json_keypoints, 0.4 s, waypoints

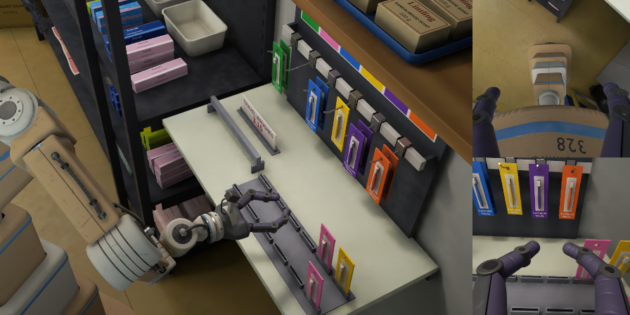R 271 -671 171, 80 -58 -14, -58 -81 0, 28, tips 0 -23 147, 0 22 147. L 283 -27 437, 0 0 -100, 0 -100 0, 126, tips 0 75 146, 0 -74 147. Base. Camera -442 -917 1124, 61 30 -73, 45 -89 1
{"right": {"points": [174.9, -601.6, 188.1, 285.5, -651.2, 171.4, 257.4, -690.5, 171.4], "thumb": [0.0, -22.7, 146.6], "index": [0.0, 22.3, 146.8]}, "left": {"points": [283.7, -26.8, 556.9, 283.3, -99.6, 436.7, 283.3, 46.5, 437.0], "thumb": [0.0, 74.6, 146.0], "index": [0.0, -74.1, 146.5]}, "base": [0.0, 0.0, 0.000]}

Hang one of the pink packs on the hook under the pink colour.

{"right": {"points": [42.6, -687.4, 159.8, 152.7, -736.7, 139.2, 124.8, -775.7, 139.3], "thumb": [0.0, -22.5, 146.6], "index": [0.0, 22.0, 146.7]}, "left": {"points": [282.4, -26.4, 557.1, 282.1, -99.3, 436.9, 282.1, 46.8, 437.2]}}
